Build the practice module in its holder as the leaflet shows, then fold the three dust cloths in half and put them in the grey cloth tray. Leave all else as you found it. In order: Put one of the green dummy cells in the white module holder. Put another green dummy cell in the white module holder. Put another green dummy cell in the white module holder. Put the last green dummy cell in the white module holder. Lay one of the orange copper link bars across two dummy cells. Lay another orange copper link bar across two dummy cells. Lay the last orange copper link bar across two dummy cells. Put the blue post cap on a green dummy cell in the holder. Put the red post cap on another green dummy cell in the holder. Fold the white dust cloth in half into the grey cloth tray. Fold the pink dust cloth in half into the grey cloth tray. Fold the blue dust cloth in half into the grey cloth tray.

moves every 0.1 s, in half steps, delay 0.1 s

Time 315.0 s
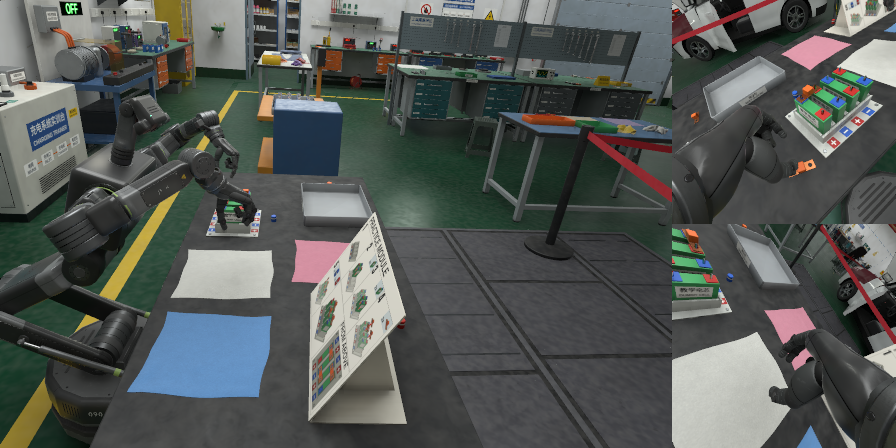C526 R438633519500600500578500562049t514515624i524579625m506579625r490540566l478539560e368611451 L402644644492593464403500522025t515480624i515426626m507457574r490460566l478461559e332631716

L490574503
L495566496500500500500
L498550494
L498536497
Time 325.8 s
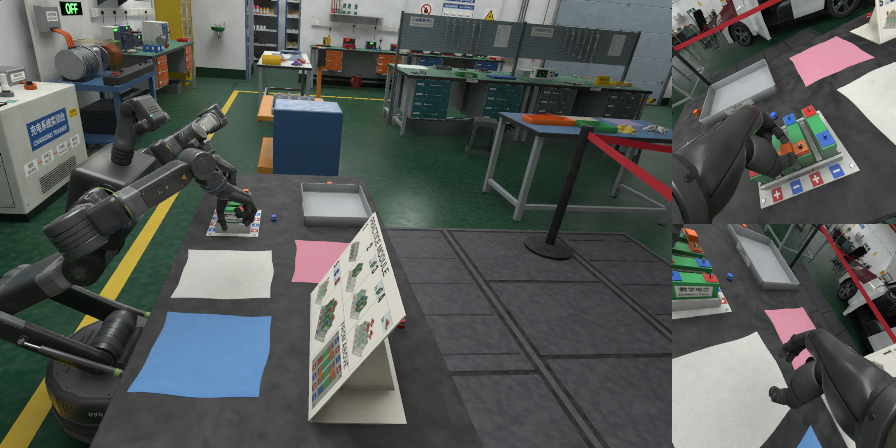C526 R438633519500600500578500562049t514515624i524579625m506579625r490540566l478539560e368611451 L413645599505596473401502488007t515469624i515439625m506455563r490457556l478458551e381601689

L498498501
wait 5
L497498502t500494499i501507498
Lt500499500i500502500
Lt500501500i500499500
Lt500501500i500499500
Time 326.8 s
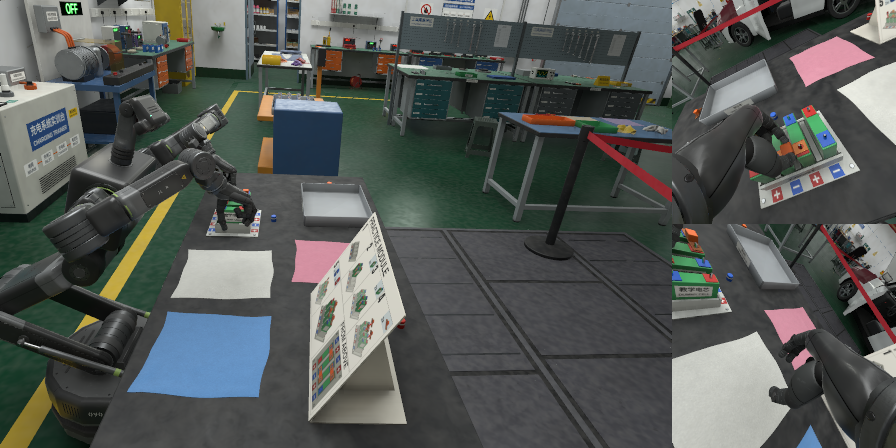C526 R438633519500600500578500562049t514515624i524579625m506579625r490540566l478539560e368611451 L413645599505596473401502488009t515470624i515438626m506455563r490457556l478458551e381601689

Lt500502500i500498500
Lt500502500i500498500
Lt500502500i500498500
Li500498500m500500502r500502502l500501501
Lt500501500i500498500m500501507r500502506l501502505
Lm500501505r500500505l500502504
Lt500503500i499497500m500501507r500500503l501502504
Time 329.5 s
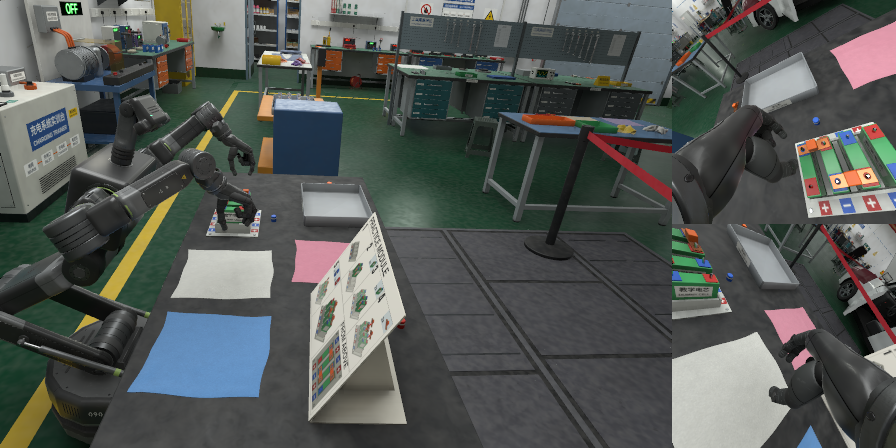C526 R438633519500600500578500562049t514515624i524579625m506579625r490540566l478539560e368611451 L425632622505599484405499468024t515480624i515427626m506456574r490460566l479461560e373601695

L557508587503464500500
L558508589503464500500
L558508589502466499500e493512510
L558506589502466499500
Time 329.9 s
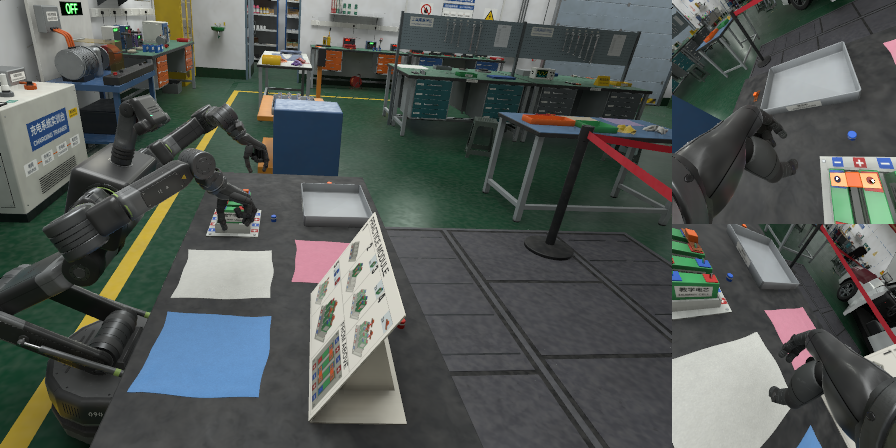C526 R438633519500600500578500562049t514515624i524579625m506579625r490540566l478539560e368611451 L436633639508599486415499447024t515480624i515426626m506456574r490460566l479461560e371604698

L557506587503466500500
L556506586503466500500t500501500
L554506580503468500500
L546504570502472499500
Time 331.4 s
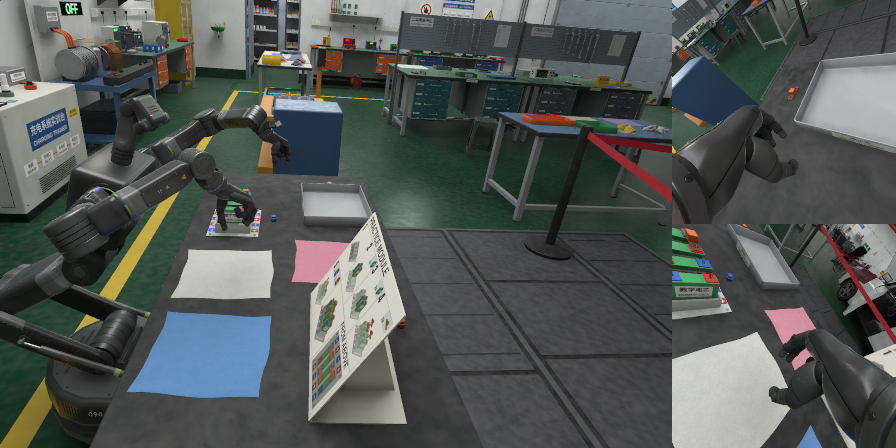C526 R438633519500600500578500562049t514515624i524579625m506579625r490540566l478539560e368611451 L455636666511599492440500420025t515481624i515426626m506456574r490460566l479461560e374608698

L497498500
hold
hold
B502503500
B507513500
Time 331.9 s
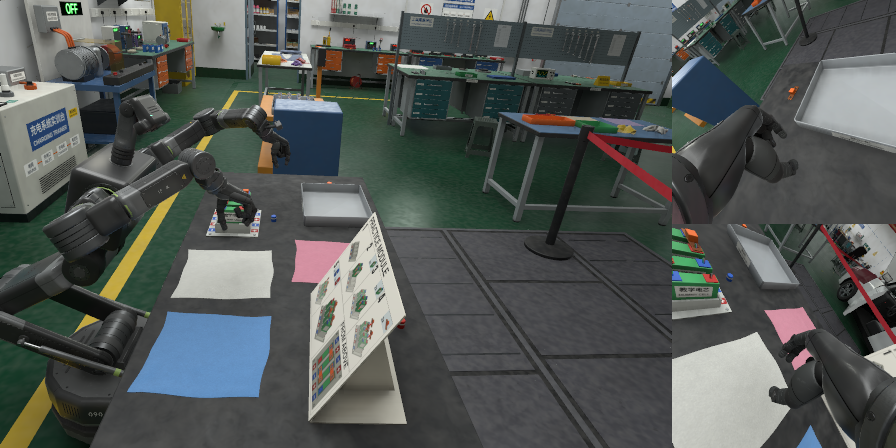C526 R438633519500600500578500562049t514515624i524579625m506579625r490540566l478539560e368611451 L454636665511599492440500420025t515481624i515426626m506456574r490460566l479461560e373607698

B514528500
B521540500
B526548500
B527550500
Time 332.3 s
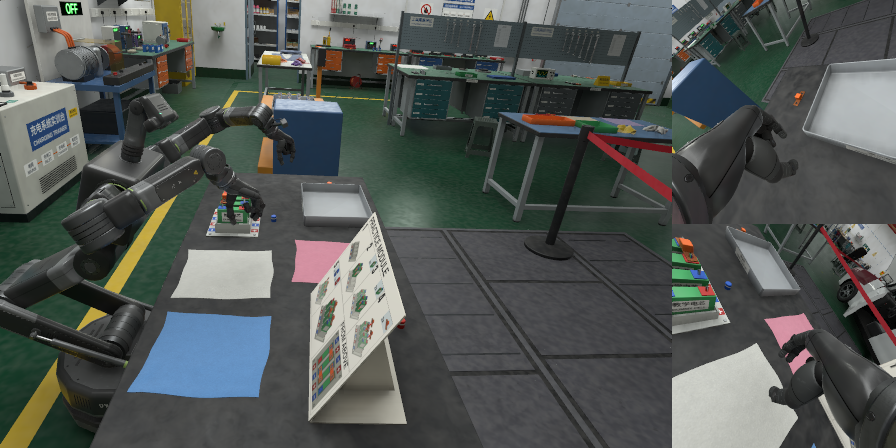C526 R444633532500600500578500562049t514515624i524579625m506579625r490540566l478539560e373611461 L460636678511599492440500420025t515481624i515426626m506456574r490460566l479461560e378607708

B525548500
B521540500
B514527500
B506512500
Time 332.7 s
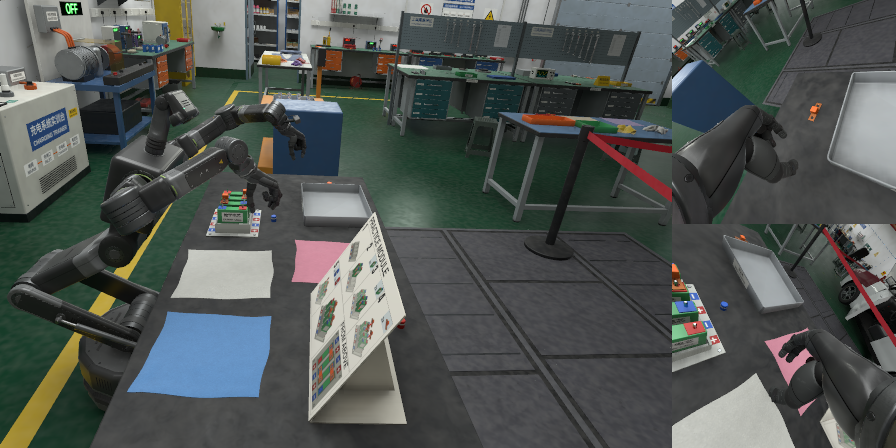C526 R453633552500600499578500562049t514515624i524579625m506579625r490540566l478539560e382611481 L469637698511599491440500420025t515481624i515426626m506456574r490460566l479461560e387607728

hold
hold
hold
hold
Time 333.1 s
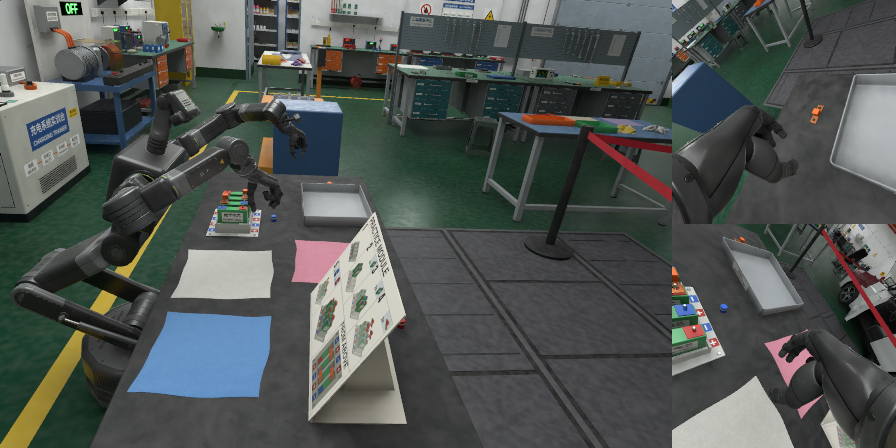C526 R453633552501600500578499562049t514515624i524579625m506579625r490540566l478539560e383611484 L469635698511599492440501420025t515481624i515426626m506456574r490460566l479461560e389607731

hold
hold
hold
hold
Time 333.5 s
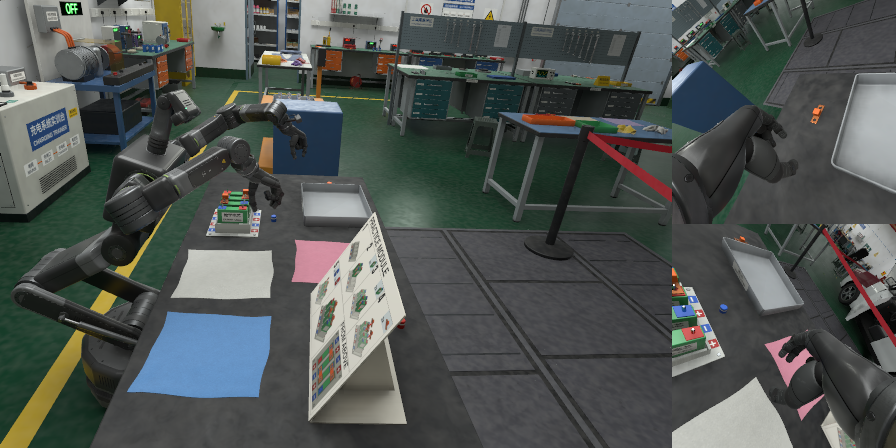C526 R453633553500600500578500562049t514515624i524579625m506579625r490540566l478539560e383611484 L470636699511599492440500420025t515481624i515426626m506456574r490460566l479461560e389607731

hold
hold
L511506504500492500500
L526512510499484498500
L542522515500472497500
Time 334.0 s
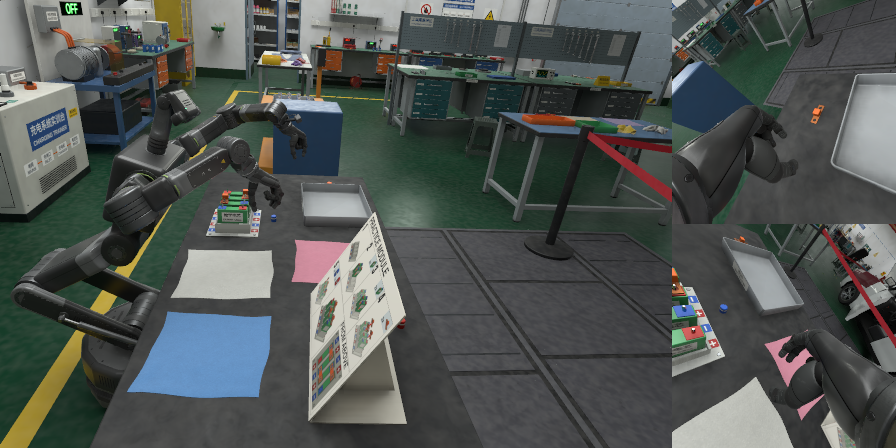C526 R453633553500600500578500562049t514515624i524579625m506579625r490540566l478539560e383611484 L470636699511599492441500419025t515481624i515426626m506456574r490460566l479461560e389607731

L553528520499466496500
L560532522499462496500
L561532524498460494500
L560532522499460496500e553506451
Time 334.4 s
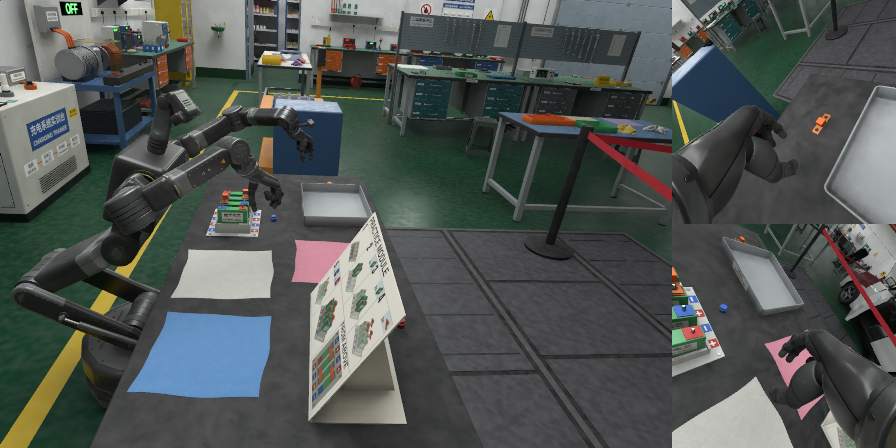C526 R453633553500600500578500562049t514515624i524579625m506579625r490540566l478539560e383611484 L480641703514599494458500409025t515481624i515426626m506456574r490460566l479461560e397608726

L560530522499460496500
L555526519499460496500
L546526517499462496500
L543528517501468494500
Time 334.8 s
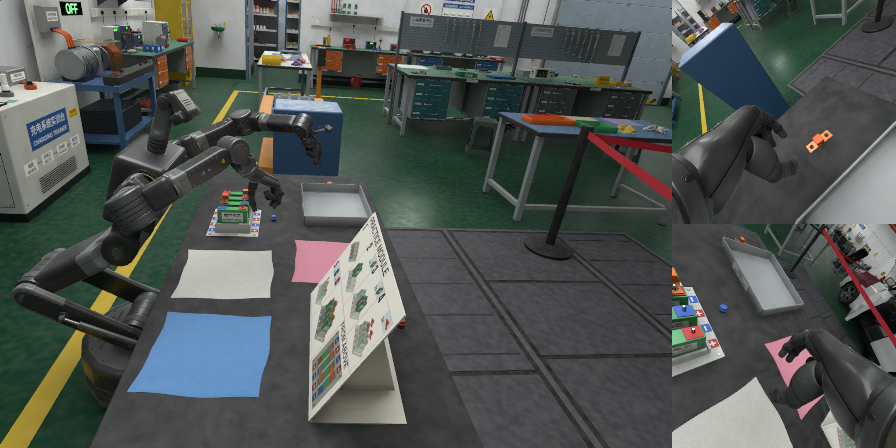C526 R453633553500600500578500562049t514515624i524579625m506579625r490540566l478539560e383611484 L492648707518598497484500401025t515481624i515426626m506456574r490460566l479461560e407610716

L543532517501474494500
L540540512
L533546507
L524542505
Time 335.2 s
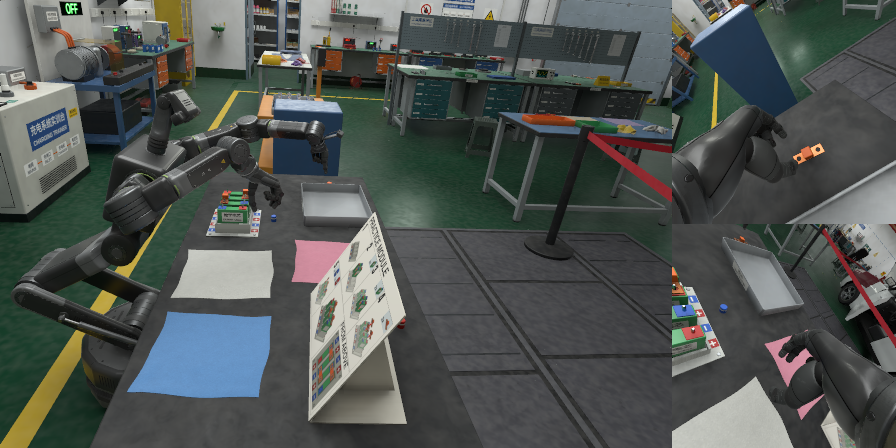C526 R453633552500600500578500562049t514515624i524579625m506579625r490540566l478539560e383611484 L501654710520598500501500400025t515481624i515426626m506456574r490460566l479461560e414614706

L515530503
L506516501
hold
hold
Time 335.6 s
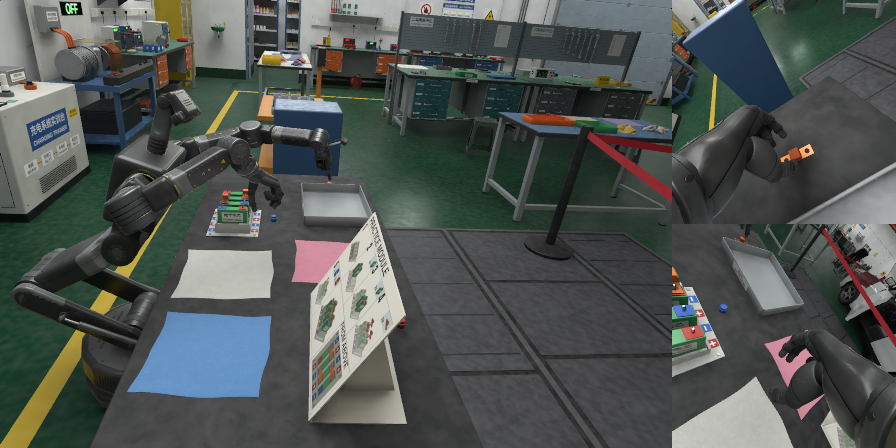C526 R453633552500600500578500562049t514515624i524579625m506579625r490540566l478539560e383611484 L504661710521598500501500400025t515481624i515426626m506456574r490460566l479461560e417618704

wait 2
Lt500499500
L498502501
L497506500
L497510500
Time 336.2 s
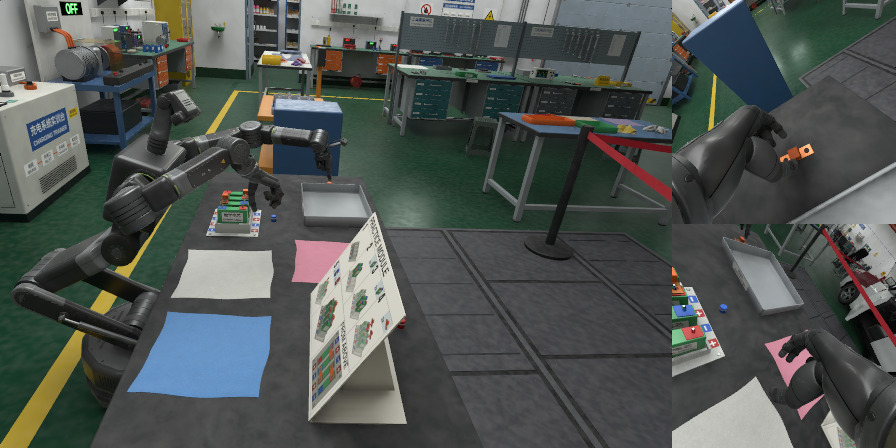C526 R453633552500600500578500562049t514515624i524579625m506579625r490540566l478539560e383611484 L504661710521598501501500400024t515480624i515426626m506456574r490460566l479461560e417618704

L497512500
L497512500i500501500
L497512500
L497510500e502498496
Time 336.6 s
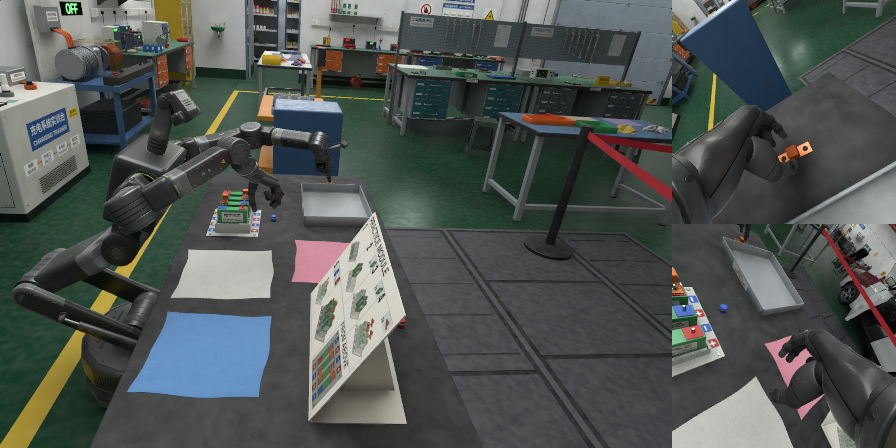C526 R453633552500600500578500562049t514515624i524579625m506579625r490540566l478539560e383611484 L504664710521598501501500400024t515480624i515427626m506456574r490460566l479461560e417620704

L497510500498500501500e505502494
L497508500e504504495
L497510500t500499500e502506496
L497510502e503506498
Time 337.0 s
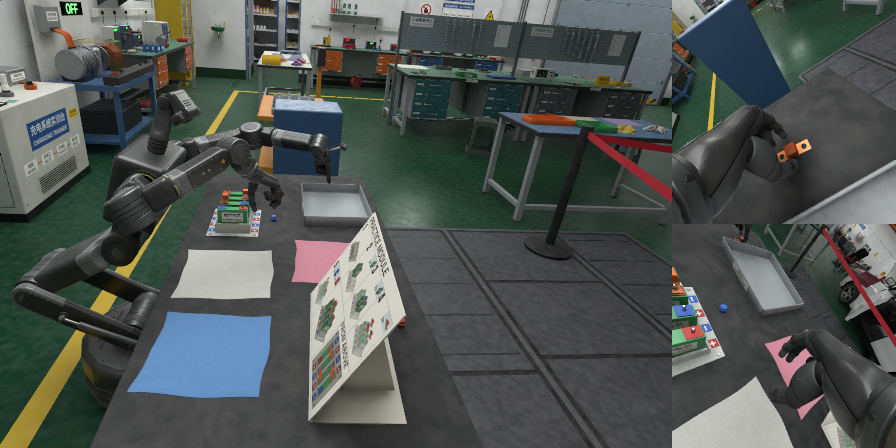C526 R453633552500600500578500562049t514515624i524579625m506579625r490540566l478539560e383611484 L504666710520598500501500400023t515480624i515427626m506456574r490460566l479461560e417620704

L498512501
L498512501
L497512500
hold
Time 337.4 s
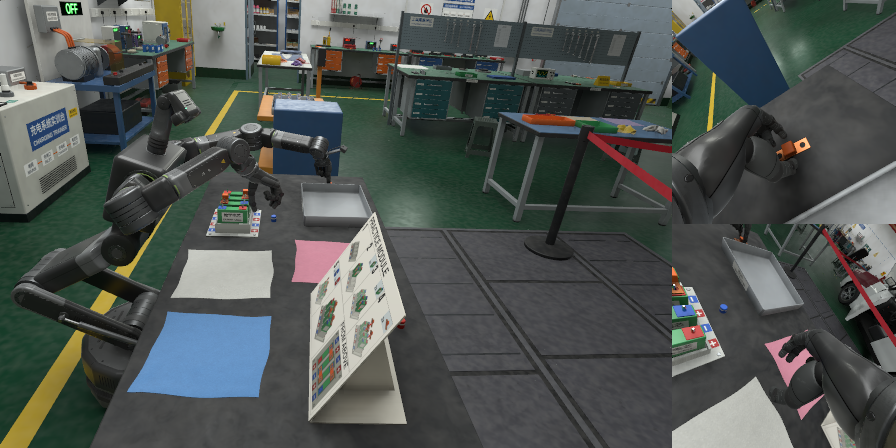C526 R453633552500600500578500562049t514515624i524579625m506579625r490540566l478539560e383611484 L504669710520598500501500400023t515479624i515427626m506456574r490460566l479461560e417621704

hold
L498498501
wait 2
Lt500497500i500504500
Lt500496500i500505500
Lt500496500i500505500
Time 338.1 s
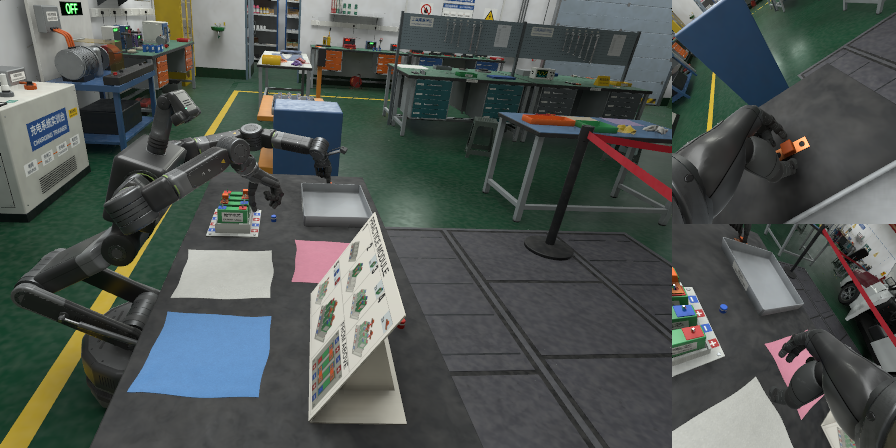C526 R453633552500600500578500562049t514515624i524579625m506579625r490540566l478539560e383611484 L504670710520598500501500400022t515479624i515428626m506456574r490460566l479461560e417621704

Lt500498500
Lt500494499i500507498m500500498r500500498l500500499
Lt499500500i500502500m499500500r500499500l501500500
Lt500496499i500505499m500500499r500500499l500500499
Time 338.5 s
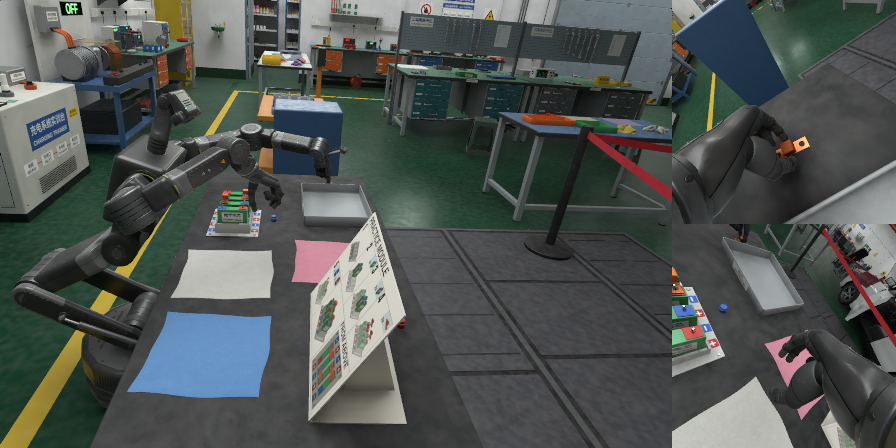C526 R453633552500600500578500562049t514515624i524579625m506579625r490540566l478539560e383611484 L504670710520598500501500400014t515474624i516434625m506456574r490460566l478461559e417621704

Lt500500501i500500501m500500501r500500501l500500501
Lt500497500i500503500
Lt500497501i500503501
Lt500495500i500505500
Lt499500500i500501500
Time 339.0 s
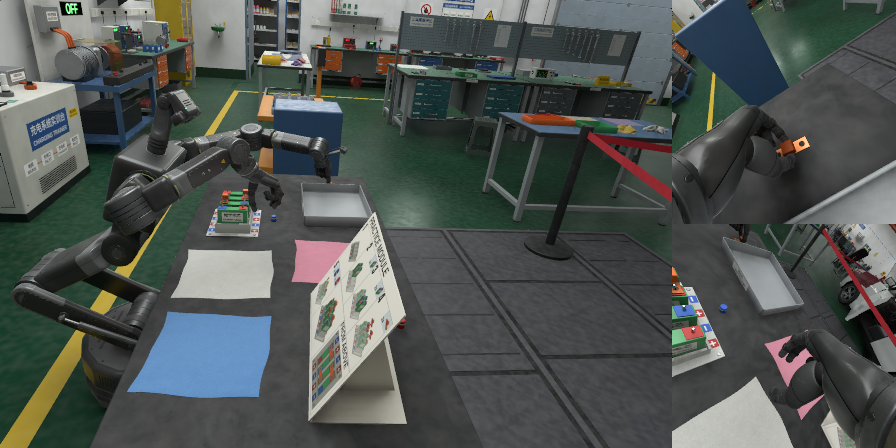C526 R453633552500600500578500562049t514515624i524579625m506579625r490540566l478539560e383611484 L504670710520598500501500400009t515471624i516437626m506456574r490460566l478461560e417621704

Lt500496499i500505498l501500499
Lt501492498i501509497m500500497r500500497l501500497
Lt502488496i502511496
Lt501488497m500500497r500500497l501500497
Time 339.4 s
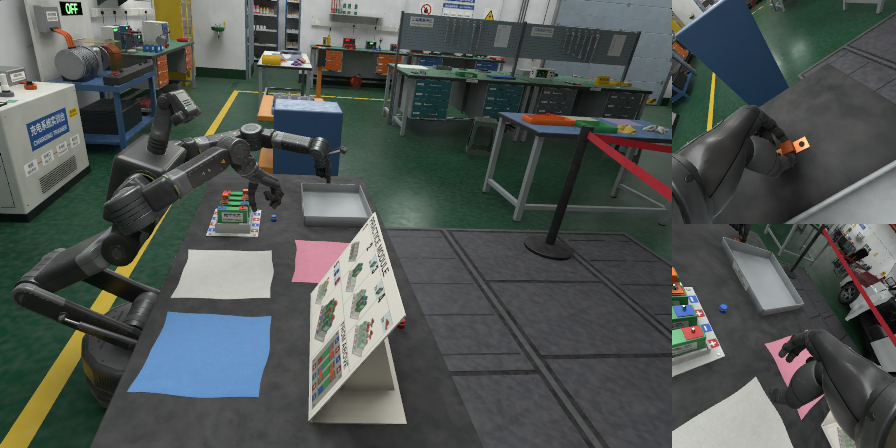C526 R453633552500600500578500562049t514515624i524579625m506579625r490540566l478539560e383611484 L504670710520598500501500400008t515470625i515439625m506456573r490460565l479461559e417621704

Lt501488497i502511497m500500497r500500497l501500497
Lm500500497
Lm500500497r500500497l500500498
Lm500500497r500500497l500500498
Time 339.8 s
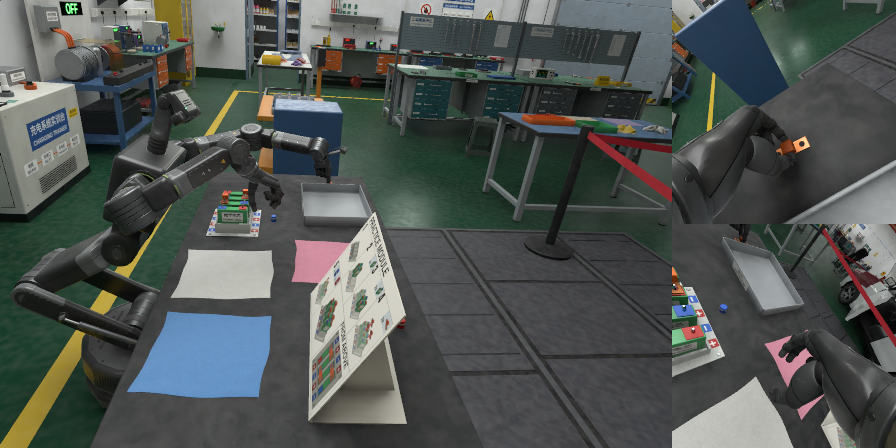C526 R453633552500600500578500562049t514515624i524579625m506579625r490540566l478539560e383611484 L504670710520598500501500400007t515469624i516439626m506456569r490460561l480461555e417621704

hold
Lm500500497r500499498l500499498
hold
L498492501m500500497r499499498
